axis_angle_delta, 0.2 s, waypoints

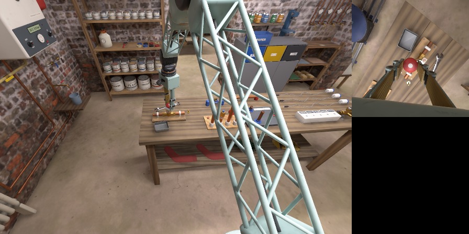R 883 172 168, 1 0 -100, 90 44 1, 49. Camera 63 203 815, 73 -7 -68, -9 -100 0

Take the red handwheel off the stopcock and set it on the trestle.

position: -8.9 -1.6 -3.0; rotation: -0.09 0.35 -0.93 2.2; gripper: 4.0
